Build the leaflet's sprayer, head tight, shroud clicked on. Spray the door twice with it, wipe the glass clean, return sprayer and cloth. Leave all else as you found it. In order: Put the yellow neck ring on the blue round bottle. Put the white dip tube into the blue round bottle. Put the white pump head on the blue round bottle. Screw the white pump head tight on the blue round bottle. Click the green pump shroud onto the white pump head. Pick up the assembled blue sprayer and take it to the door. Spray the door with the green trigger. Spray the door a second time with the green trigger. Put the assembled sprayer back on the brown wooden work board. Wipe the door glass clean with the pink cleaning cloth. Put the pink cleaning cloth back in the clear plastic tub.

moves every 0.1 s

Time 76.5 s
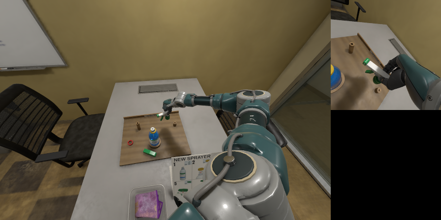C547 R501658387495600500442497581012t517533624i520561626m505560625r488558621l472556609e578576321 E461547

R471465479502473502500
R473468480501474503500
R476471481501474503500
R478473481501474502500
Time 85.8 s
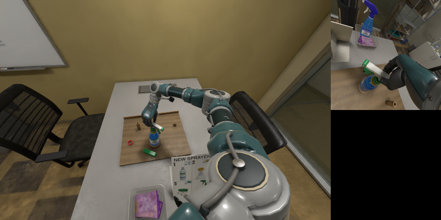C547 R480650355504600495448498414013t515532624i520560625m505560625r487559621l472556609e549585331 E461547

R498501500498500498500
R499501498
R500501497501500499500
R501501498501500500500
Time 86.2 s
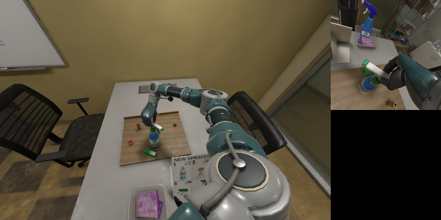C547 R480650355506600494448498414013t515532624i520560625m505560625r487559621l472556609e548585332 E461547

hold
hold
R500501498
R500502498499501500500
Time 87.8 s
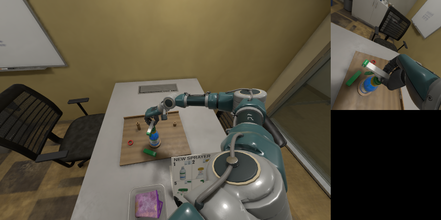C547 R478651355494600494402496518013t515532624i520560625m505560625r487559621l472556609e575577323 E461547

R500506495499530500500
R500506495499529500500
R500506495499529500500t502531487m500490496
R499507496499533500500
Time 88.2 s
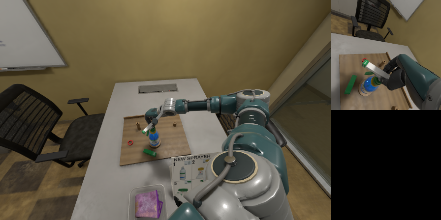C547 R478651355492600496420495560013t515532624i520560625m504560625r487559621l472556609e577577322 E461547

R499506496499537500500
R499506497500540500500
R498507498500542500500
R498507498500543500500
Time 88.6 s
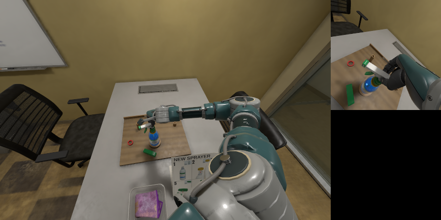C547 R477651356490599502463495593013t515532624i520560625m504560625r487559621l472556609e573585322 E461547

R499507498499543500500
R499506498499542499500
R499506499499542499500
R498506499500540499500
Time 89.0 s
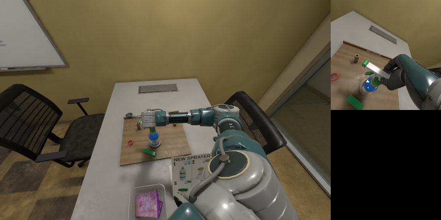C547 R477651356492599506513495599013t515532624i520560625m504560625r487559621l472556609e560597323 E461547

R499506499500537499500
R499506498499527499500e473515500
R500506498499516499500
R500506498500508499500
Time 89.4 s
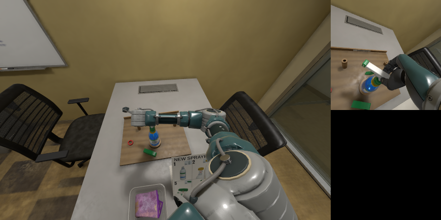C547 R477651357495600508549495587013t515532624i520560625m504560625r487559621l472556609e550603323 E461547

hold
R500506497
hold
Rr501496499
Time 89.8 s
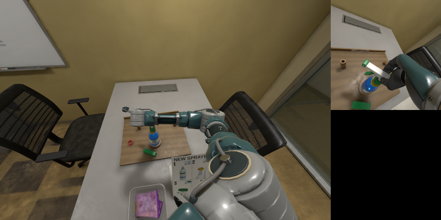C547 R477651357496600509552495585013t515532624i520560625m504560625r487559621l472556609e549603323 E461547

Rt501521493i500487495m500494497r501498499
Rt500505499i500497499m500498499r500499500
R500505497t500499500i500501500m500501500r500501500l500501500
R500504497t500498500i500501500m500501500r500501500l500502500
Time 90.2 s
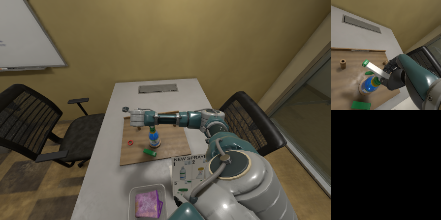C547 R478651357496600509552495585016t515530624i520561625m504561625r487560621l472556609e549603323 E461547

R500502498t500498500i500502500m500502500r500502500l500503500
R499499498t500498500i500502500m500503500r500503500l500503500
R500496497t500494500i500507500m500508500r500508500l500508500
R500491498498499500500t500491500i500511500m500511500r500511500l500514501
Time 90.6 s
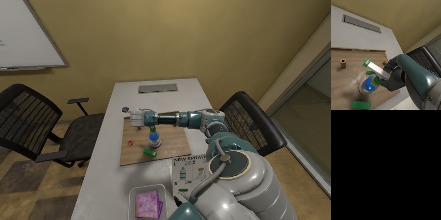C547 R478651356496600508552495586025t515526624i520566626m504566625r487565621l472562609e549603322 E461547

R501487499496496499500i500510500r500510500
R501485499496487499500i500506500l500511500
R501487498497475499500i500501500
R501491498498462499500
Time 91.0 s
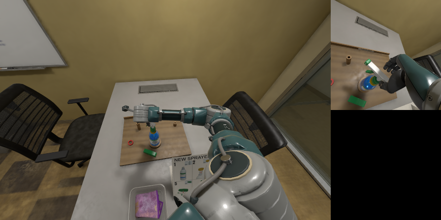C547 R478646356497600502530499595038t515520624i520574626m504573625r487573621l472575609e554599324 E461547

R501496497499453500500e543470498
R500499497500449500500e545466496
R500499497500449501500
R500499497500449501500
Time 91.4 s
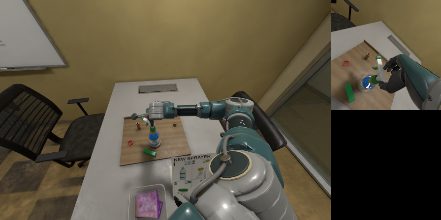C547 R478645355497600498462501592038t515520624i520573626m504573625r487573621l472576609e569587323 E461547

R500499497500450501500
R501499498501454501500
R500499498501459502500e510479500
R501500498500462501500
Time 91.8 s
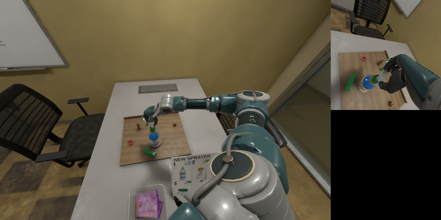C547 R478645354499600497415500552038t515520624i520573626m504573625r487573621l472576609e576578321 E461547

R501499500500464501500
R501499500500465501500
R500499499500463501500
R500499499500460501500
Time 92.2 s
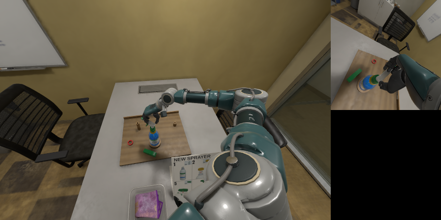C547 R479645355500600496401501511038t515520624i520573626m504573625r487573621l472576609e575576323 E461547

R500499499500457501500
R500499499501453500500
R500500498501450500500
R500503498501452500500
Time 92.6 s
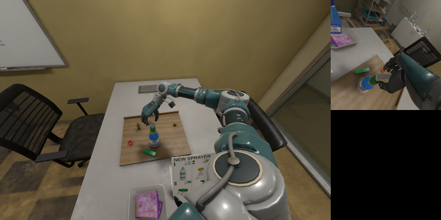C547 R479645355501600497418499443038t515520624i520573626m504573625r487573621l472576609e564582327 E461547

R501506499500458500500
R501511499500471499500
R501514498500484499500
R501511498501493499500
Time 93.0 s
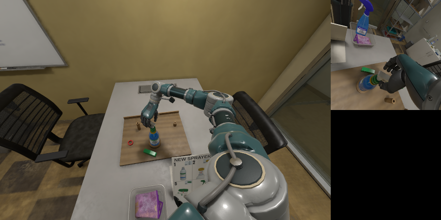C547 R480650355502600497443499418038t515520624i520573626m504573625r487573621l472576609e552586330 E461547

R501506498
R500502499
hold
hold
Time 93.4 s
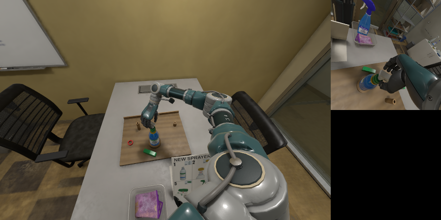C547 R480651355503600498444500417038t515520624i520573626m504573625r487573621l472576609e551587330 E461547

hold
Rt500504500i501495500m500496500r500497500l501496500
Rt500505500i501494500m500495500r500496500l501495500
Rt500505500i500494500m500495500r500496500
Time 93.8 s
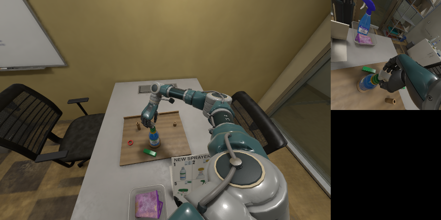C547 R480651355503600498444500417030t515524624i521569626m504570625r487570621l473572609e551587330 E461547

Rt500504500i500494500m500495500r500496500l500495500
Rt500503500i500494500m500495500r500496500l500495500
Rt500503500i500494500m500495500r500496500l500495500
Rt500504500i500494500m500495500r500496500l500495500
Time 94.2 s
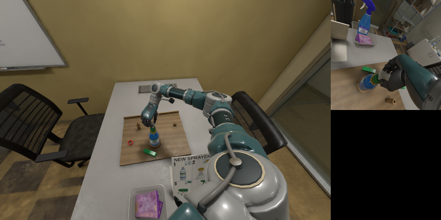C547 R480651355503600498444500417021t515527624i521563626m504564625r487566621l473566609e551587330 E461547

Ri500498500m500495500r500496500l500495500
Rt500504500m500495500r500496500l500495500
Rt500499500m500495500r500496500l500495500
Rt500508498i500492498m500498499r500492500l500494500
